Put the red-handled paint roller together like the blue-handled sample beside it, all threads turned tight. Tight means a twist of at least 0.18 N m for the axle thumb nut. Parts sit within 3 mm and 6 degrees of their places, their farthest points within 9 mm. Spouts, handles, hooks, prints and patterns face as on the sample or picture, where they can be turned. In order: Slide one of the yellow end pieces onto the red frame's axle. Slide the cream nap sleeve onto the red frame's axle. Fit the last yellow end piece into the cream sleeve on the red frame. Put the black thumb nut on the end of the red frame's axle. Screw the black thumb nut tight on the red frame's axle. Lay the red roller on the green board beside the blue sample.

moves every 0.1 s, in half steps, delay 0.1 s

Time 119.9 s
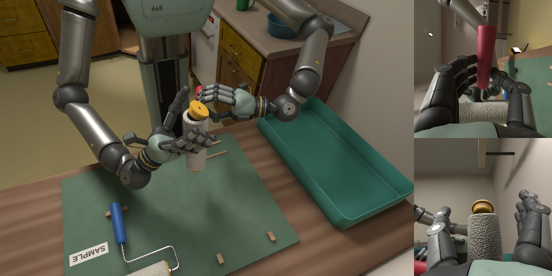C548 R491590350562423516527502404121t500429646i523569647m500568647r477568647e394628408 L497616388401505511505600499021t500522644i523483646m500483646r477483646e592591456

R497498501497500503500t500509499i500489499m500489499r500490499 L497532503
R497498501492502510500t500508499i500489499m500490499r500490499 L497534503
R497496501486504518500t500506500i500489500m500490500r500490500 L499534502
R497494503478506528500t500506500i500490500m500490500r500490500 L499534502
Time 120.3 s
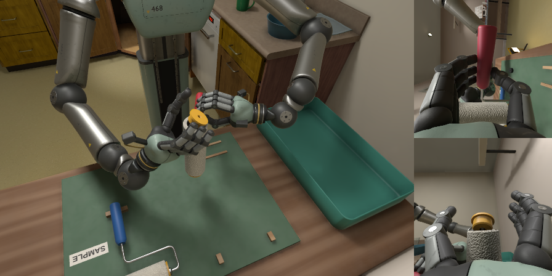C548 R491590350566427518526499403098t500440645i523555646m500555646r477556647e390625405 L497623388401505511505600499021t500522644i523483646m500483646r477483646e590593455

R495490502471506534500t500507500i500489500m500489500r500489500 L499536502
R496490500470506537500t500508500i500488500m500488500r500488500 L498536504
R497492501472506538500t500509499i500488500m500488500r500488500 L499530502
R497492503470508537500t500510499i500488500m500488500r500488500 L499526502
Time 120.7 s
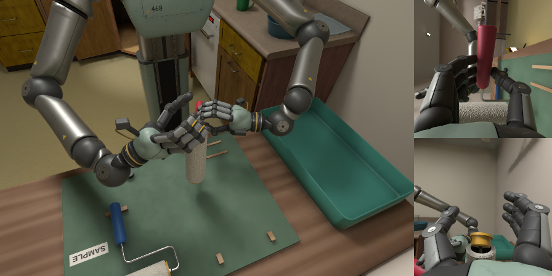C548 R490589350583451527523486404078t500447645i523542646m500542646r477543647e376610396 L496631388401505511505600499021t500522644i523483646m500483646r477483646e588595453

R497492503470508537500t500510500i500488500m500488500r500488500e452414465 L499520502
R498490504470506537500t500510500i500488500m500488500r500488500 L500514504
R499490502470506537500t500510500i500488500m500488500r500488500 L500510504
R500492504470504537500t500510500i500488500m500488500r500488500 L501508503
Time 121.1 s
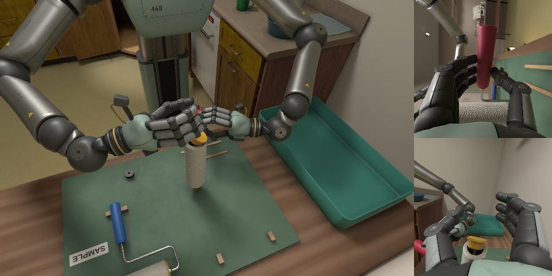C548 R490588350594482530524472407054t500457645i523528646m500529647r477529647e367592390 L496636388401505511505600499021t500522644i523483646m500483646r477483646e587596452

R500492504468502537500t500511500i500490500m500489500r500489500 L501508503
R501494503468500537500t500512500i500495500m500495500r500495500 L501506503
R503496503468496537500t500512500i500496500m500496500r500496500 L499504502
R503496503466492536500t500512500 L499502502
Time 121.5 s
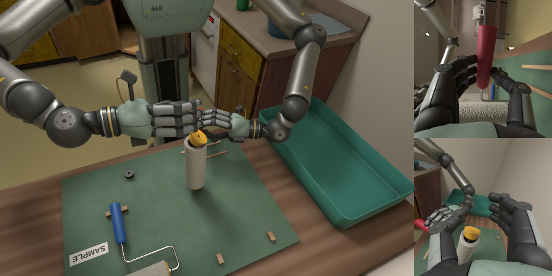C548 R490588350595515529532459415031t500469645i523518647m500518647r477518647e365578385 L496638388401505511505600499021t500522644i523483646m500483646r477483646e587596452

R505498504466490536500t500512500r500498500
R507500505469488535500t500508498i500495499m500495499r500494499
R507502503469484533500t500501500i500499500m500499500r500499500 Lt500469485m500519492
R507502503469480533500t500502500
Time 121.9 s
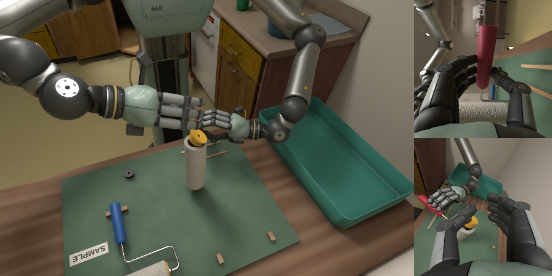C548 R491589350585545529550450429017t500480644i523515646m500515646r477515646e373565378 L496638388401505511505600498021t500522644i523483646m500483646r477483646e587596452

R507504505469478533500t500506498i500498499m500498499r500498499
R507506505472476532500t500516494i500493497m500493497r500493497e565428473
R509506506473474530500t500501500i500502500m500501500r500501500
R509506506473472530500t500497502e575424485
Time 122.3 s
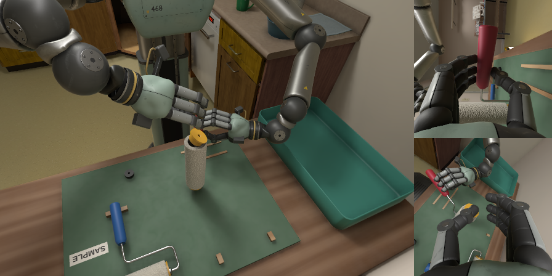C548 R492591350566569529572452451005t500488642i523511645m500511645r477511645e386550373 L496638388401505511505600498021t500522644i523483646m500483646r477483646e587596452

R509508506473472530500i500505502m500505502e578414493
R507508505475472531500e576408503
R507508505473472530500e582406512
R506508507473472530500e583416519
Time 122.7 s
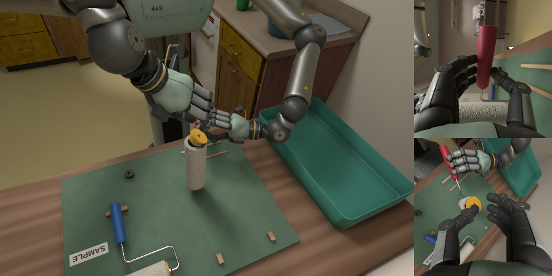C548 R493594351542587526590464477015t500483645i523516647m500516647r477515646e401531373 L497638388401505511505600498021t500522644i523483646m500483646r477483646e587596452

R506508507475472529500e587422525
R506510507475472529500e587430529
R507510505473472528500e587446529
R508510507473474528500e584464528
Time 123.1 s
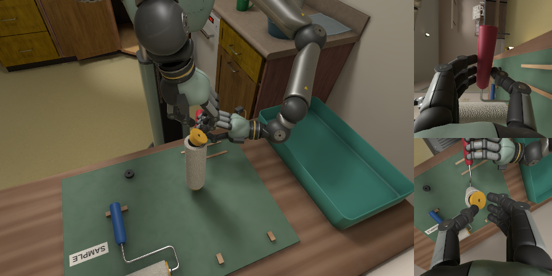C548 R495596351517598514598482502015t500483645i523516647m500516647r477515646e418516379 L497638388401505511505600498021t500522644i523483646m500483646r477483646e587596452

R506508507477478525500e574476526
R502506505484484517500e555486518
R501504503492490510500
R497502501496496505500
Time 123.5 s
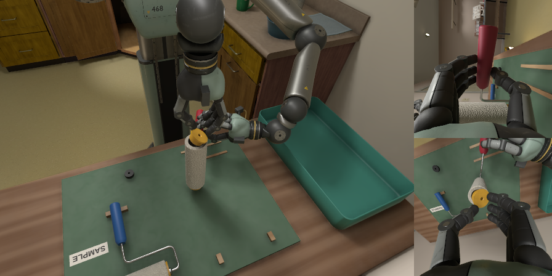C548 R496598352500600501598500518015t500483645i523516647m500516647r477515646e429512383 L497638388401505511505600498021t500522644i523483646m500483646r477483646e587596452

hold
R497498503
hold
hold
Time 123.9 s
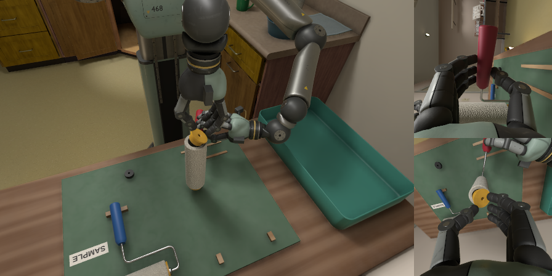C548 R496598352498600500598502519015t500483645i523516647m500516647r477515646e430511383 L497638388401505511505600498021t500522644i523483646m500483646r477483646e587596452

hold
R500504504
R501508507
R503510510
R503508508
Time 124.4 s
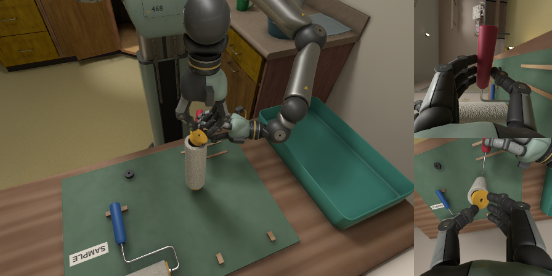C548 R496600352498600500598501519015t500483645i523516647m500516647r477515646e430512383 L497638388401505511505600498021t500522644i523483646m500483646r477483646e587596452

R503510508
R501510507
R496510505
R490508503
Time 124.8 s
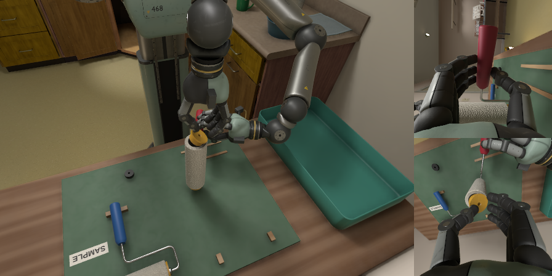C548 R497602353498600500598502519015t500483645i523516647m500516647r477515646e431513382 L497638388401505511505600498021t500522644i523483646m500483646r477483646e587596452

R487506501
R486504498
R486504498
R487506501
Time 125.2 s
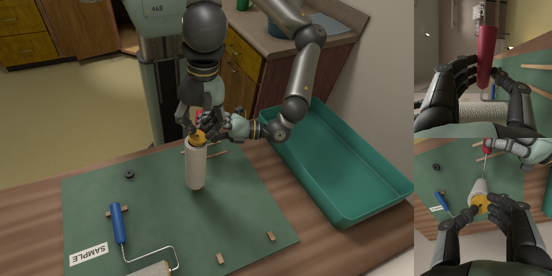C548 R495603353499600500598501519015t500483645i523516647m500516647r477515646e428514381 L497638388401505511505600498021t500522644i523483646m500483646r477483646e587596452

R487506501
R487506499
hold
hold
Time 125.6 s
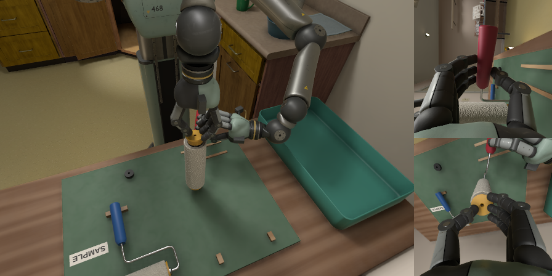C548 R493605353499600500598501519015t500483645i523516647m500516647r477515646e426514381 L497638388401505511505600498021t500522644i523483646m500483646r477483646e587596452

hold
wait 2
R496502498
R498502495497500497500t500499500
R500504496m500501500
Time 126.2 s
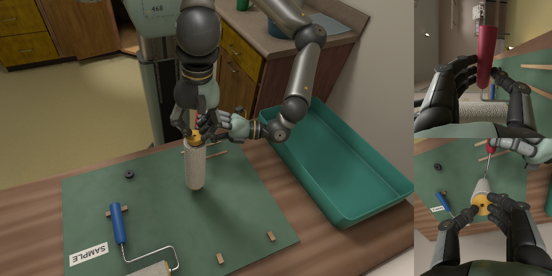C548 R493605352499600500598501519015t500483645i523516647m500516647r477515646e426515380 L497638388401505511505600498021t500522644i523483646m500483646r477483646e587596452

R497508501498500499500
R497510503
R497512503
R497514503
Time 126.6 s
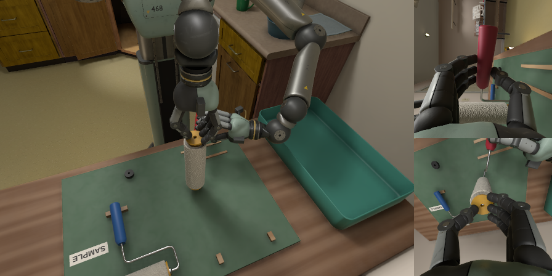C548 R493606352500600498598501519015t500483645i523516647m500516646r477515646e426516380 L497638388401505511505600498021t500522644i523483646m500483646r477483646e587596452

R497516503t500499501 L499500502500500500500
R497514501m500501501
R497514501 L497498501
R497516501
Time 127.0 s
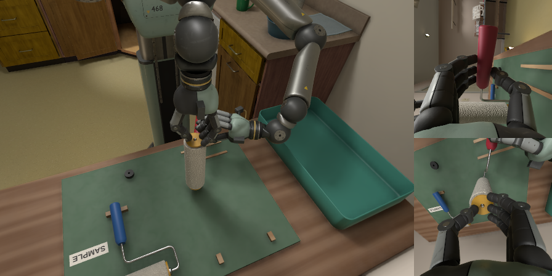C548 R493608352500600498598501519015t500483645i523516647m500516646r477515646e426517379 L497638388401505511505600498021t500522644i523483646m500483646r477483646e587596452

R497520501
R497524501
R497528501
R497530503
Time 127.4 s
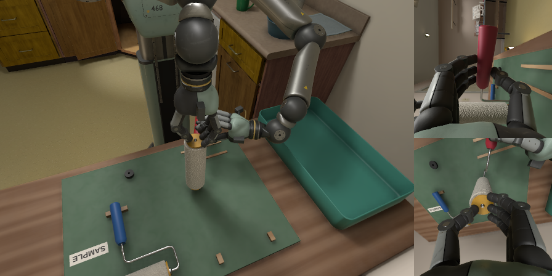C548 R493609352500600498598501519015t500483644i523516647m500516646r477515646e426518379 L497638388401505511505600498021t500522644i523483646m500483646r477483646e586596452

R497530503t500498501
R495532502
R495536502t500497502
R496540500m500501502
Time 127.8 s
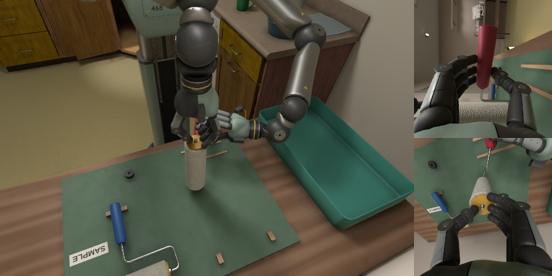C548 R493610352500600498598501519015t500483644i523516647m500516646r477515646e426518379 L497638389401505511505600498021t500522644i523483646m500483646r477483646e586596451

R498500499t500501501i500498500m500500501r500499500 L498500499500500500500
Rt500506499i500495499m500497500r500496499
Rt500512495i500493498m500494498r500494498 L501498498
Rt500512495
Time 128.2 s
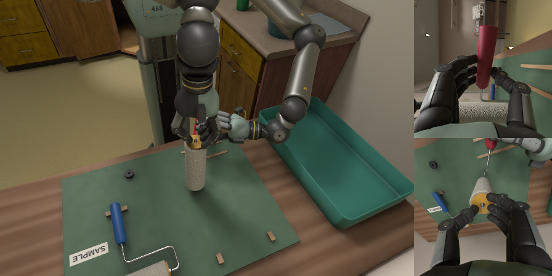C548 R493610351499600499598501519012t500485644i523513646m500515646r477514646e426518379 L497638388401505511505600498021t500522644i523483646m500483646r477483646e587596452

Rm500495499
Rt500506498i500497499r500495499
R495492507t500502500i500499500m500499500r500497500
R494476509t500499500i500501500m500501500r500500499
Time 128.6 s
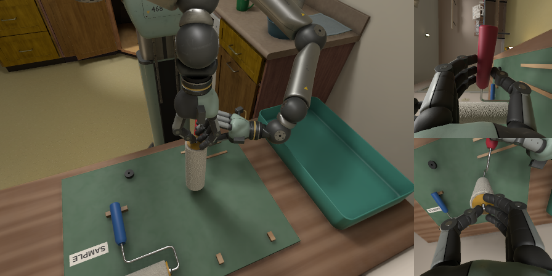C548 R493610351500600498598501519001t500491642i523508644m500511645r477511645e426518379 L497638388401505511505600498021t500522644i523483646m500483646r477483646e587596452

R487460510500492500500t500499500r500501500
R471448512500480500500t500496501i500505501m500503500r500504500
R449456514501464498500t500490502i500509501m500508501r500508501
R432480513503448499500t500486502i500512501m500512501r500512501 L497498503
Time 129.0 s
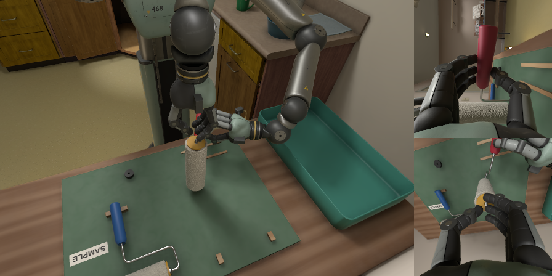C548 R489602353500600498596501529005t500490642i523511645m500513645r477512645e419512381 L497638388401505511505600498021t500522644i523483646m500483646r477483646e587596452

R420500511503440499500t500484502i500514501m500514501r500513501e434484508
R420508511502438501500t500484502i500514501m500514501r500513501
R419508512502438501500t500485501i500513501m500513501r500513501
R419508512503438499500t500487500i500511500m500511500r500511500
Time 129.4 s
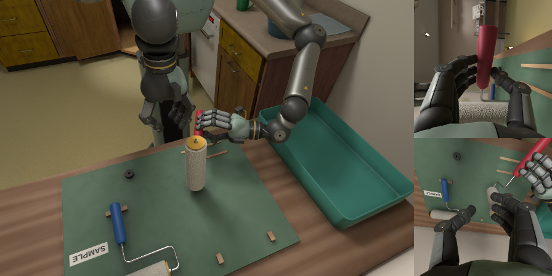C548 R472602356501600500573500568037t500473645i523527646m500528646r477526646e403510383 L497638388401505511505600498021t500522644i523483646m500483646r477483646e587596452

R421514513503438499500t500491500m500506500
R424528512502436501500i500504500r500504500
R431548511502440501500
R442568511502450501500e458544487
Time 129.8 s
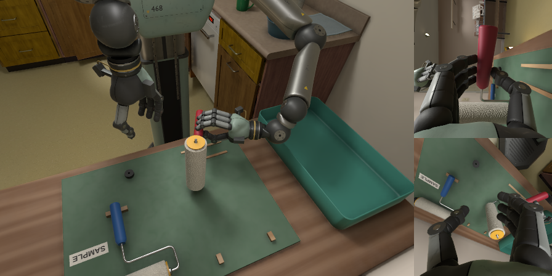C548 R456607358501600502535498594055t500463645i523535646m500535646r477535647e388512385 L496638388401505511505600498021t500522644i523483646m500483646r477483646e587596452

R455582510500460500500e466562477
R465590507500468500500e475570472
R472590506500472500500e483570474
R475592507500474500500e488570476
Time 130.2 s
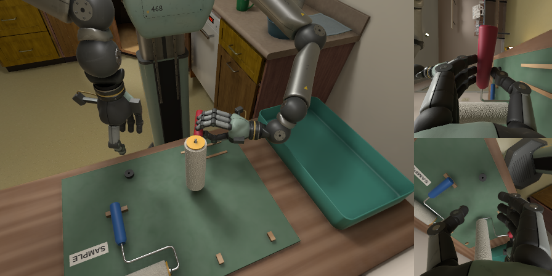C548 R446625360500600502506498600055t500463645i523535647m500535646r477536647e382526380 L497638388401505511505600498021t500522644i523483646m500483646r477483646e587596452

R475592507500474500500e487574479
R476588505501474498500e485570485
R478576506501478498500e491556490
R483556506500484500500e492550493
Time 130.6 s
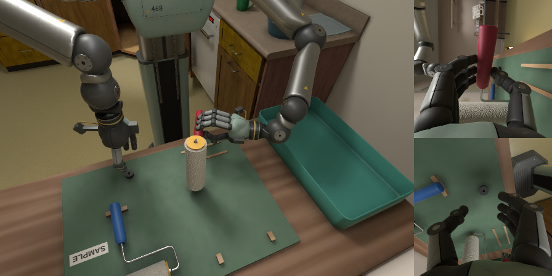C548 R441645360500600503486497599055t500463645i523535647m500535646r477536647e379541377 L496638388401505511505600498021t500522644i523483646m500483646r477483646e587596452

R490532503498490499500e495536496
R497514503e496518498
hold
hold
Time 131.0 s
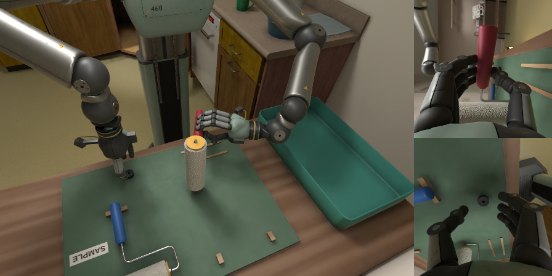C548 R439652361500600503480497598055t500463645i523535647m500535646r477536647e377545377 L496638388401505511505600498021t500522644i523483646m500483646r477483646e587596452

hold
hold
R501512503t500503500i500497500m500497500r500497500
R503528503t500505500i500495500m500495500r500495500
R505538504i500495500r500495500
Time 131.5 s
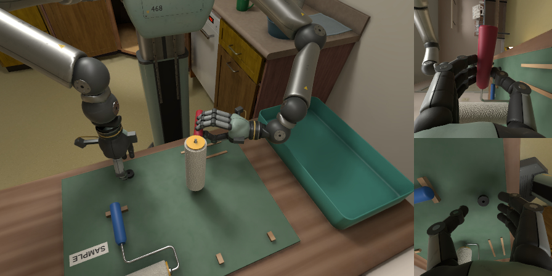C548 R440654361500600503480497598053t500463645i523534647m500534646r477535647e378547376 L496638388401505511505600498021t500522644i523483646m500483646r477483646e587596452

R505538504t500505500i500495500m500495500r500495500
R501530503t500505500i500495500m500495500r500495500e509532495
R501520503500500500500t500505500e503532497
Rt500502500i500499500m500499500r500498500
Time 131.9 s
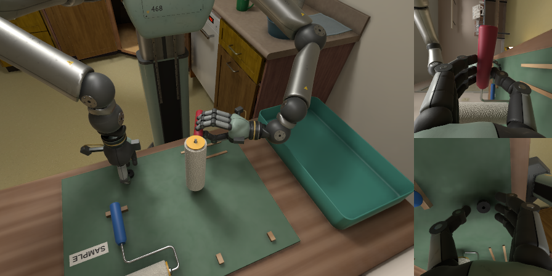C548 R440661361500600503480497598042t500469645i523529647m500529646r477529647e379553375 L497638388401505511505600498021t500522644i523483646m500483646r477483646e587597452

R499500502t500507498i500496499m500497499r500496499
Rt500501500i500499500m500500501r500499500
Rt500506499i500497500m500497500r500497500
Rt500499501i500501500m500500501r500501500
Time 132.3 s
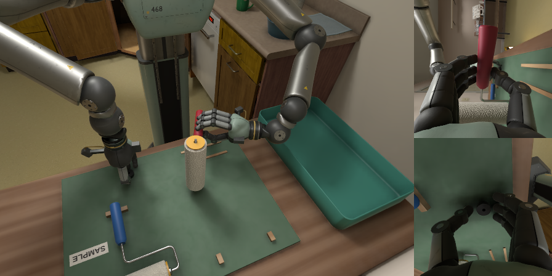C548 R440662361500600503480497598035t500474644i523526646m500526647r477526647e379553375 L496638388401505511505600498021t500522644i523483646m500483646r477483646e587596452

hold
Ri500501500r500501500
R501498503
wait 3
R501502503t500504500i500497500m500495499r500497500
Rt500507500i500494500m500492499r500493500
R499502502t500510500i500490500m500489499r500490500
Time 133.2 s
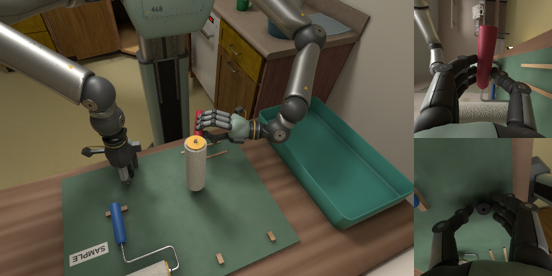C548 R441662361500600503480497598033t500474645i523525646m500525647r477525646e379553375 L496638388401505511505600498021t500522644i523483646m500483646r477483646e587596452

Rt500510500i500489500m500495500r500489500
Rt500505500i500495500m500496500r500495500
Rt500499500i500495500m500501500r500496500
Rt500505498i500499500m500495499
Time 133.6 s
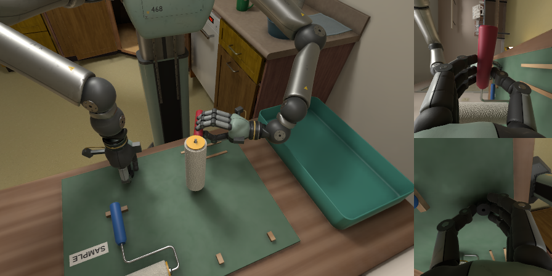C548 R440663361500600503480497598022t500480646i523516646m500520647r477515647e379553375 L496638388401505511505600498021t500522644i523483646m500483646r477483646e587596452

Rt500511495i500497498m500492497r500496498
Rt500516494i500495498m500490497r500495498
hold
Rm500487496r500497499
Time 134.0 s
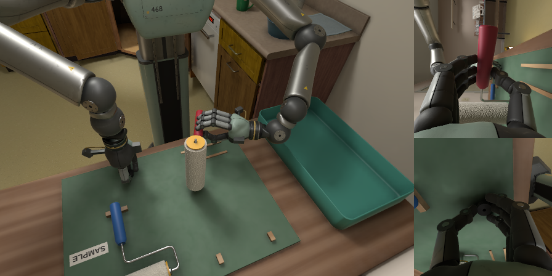C548 R440663361500600503480497598021t500484644i523512645m500522647r477511645e379553375 L496638388401505511505600498021t500522644i523483646m500483646r477483646e587596452

Rt500511496i500498499m500484495r500498499
Rr500498499
Rm500483495 Li500518492r500518493
R499496502
R499484502
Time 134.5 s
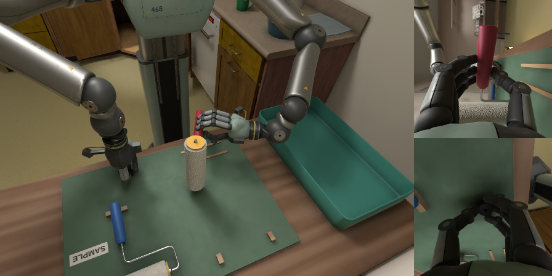C548 R440662361500600503480497598020t500485644i523509644m500523648r477509644e379553375 L496638388401505511505600498021t500522644i523483646m500483646r477483646e587596452

R501468503
R504446502500496500500
R504426502500486500500
R511410500500468500500
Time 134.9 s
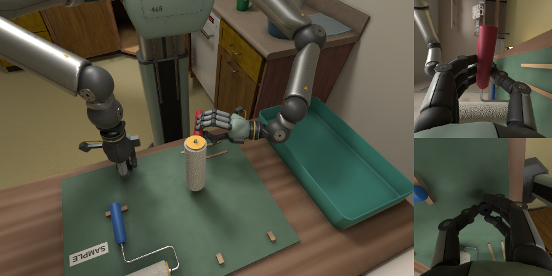C548 R441652361500600503476497597020t500485644i523509644m500523648r477508644e377548376 L496638388401505511505600498021t500522644i523483646m500483646r477483646e587596452

R517404500500448500500e509444504
R522402498500434500500e520434504
R524400499500428500500t500509497m500482494e527422509
R522402498499428502500e528424511
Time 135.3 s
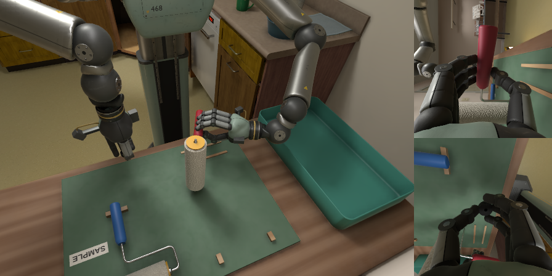C548 R445631360499600502435498576020t500485644i523509644m500523648r477508644e380534378 L496638388401505511505600498021t500522644i523483646m500483646r477483646e587596452

R522404498500428500500e527424518
R527408498500428500500e528424520
R531414498500428500500e536434519
R538426496500428500500e540448512
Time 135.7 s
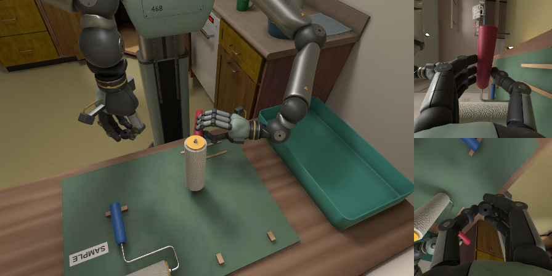C548 R451611360498600501405498532020t500484644i523509644m500522647r477508644e386518383 L496638388401505511505600498021t500522644i523483646m500483646r477483646e587596452

R545436495500426500500e546458508
R554448494500426500500e556462506
R562460495501426498500e565468505
R572472493503428499500
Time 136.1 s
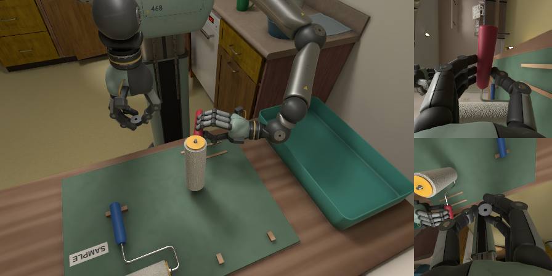C548 R462600358498600500403498478020t500484644i523509644m500522647r477508644e396509384 L497638388401505511505600498021t500522644i523483646m500483646r477483646e586596452

R579482491502426501500
R584492491500426500500
R584498491501428498500
R577498492501434498500
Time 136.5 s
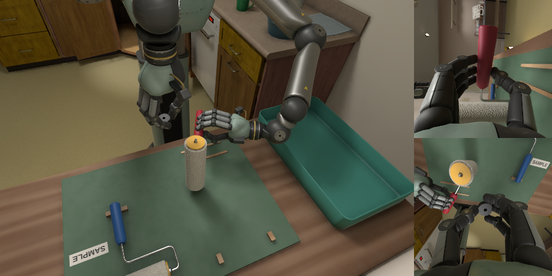C548 R480597355498600500429498430020t500484644i523509644m500522647r477508644e415506385 L497638388401505511505600498021t500522644i523483646m500483646r477483646e587596452

R568498491501442498500
R549498496500458500500
R531498498500472500500
R513498499501486498500
